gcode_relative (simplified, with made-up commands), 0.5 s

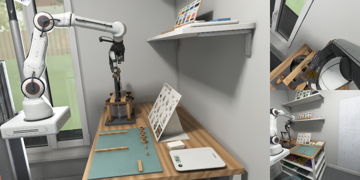R 502 267 399, -2 -1 -100, -22 98 0, 20, tips 22 42 177, 34 84 178, 9 84 178, -14 61 79, -31 59 72. Base. Camera 589 -1141 554, 3 98 -21, 100 -5 -8

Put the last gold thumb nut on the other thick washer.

G91 G1 X-0.7 Y0.4 Z-8.2 A0.0 B0.0 C0.0 S5.5
